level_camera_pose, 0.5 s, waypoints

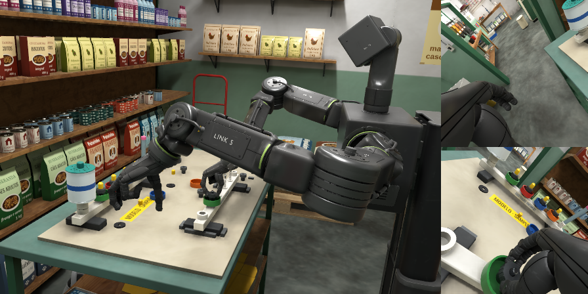R -3 494 1166, 1 100 -1, -92 1 38, 19, tips 12 22 104, 21 53 105, 5 54 105, -8 36 47, -18 34 44. L -149 334 712, 0 100 0, 100 0 -4, 69, tips 13 2 105, 20 -80 105, 5 -80 105, -8 -33 55, -18 -33 50. Base. Camera 598, 1 28 96, 100 -5 0
R499624541501600499408501538019t500500500i500500500m500500500r500500500l500500500 L463583428500600500600500496069t500500500i500500500m500500500r500500500l500500500 B500500500

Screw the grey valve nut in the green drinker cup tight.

R500623542500600500508500600004t503520494i498489496m500490496l500501499 Lt500499500r500499499
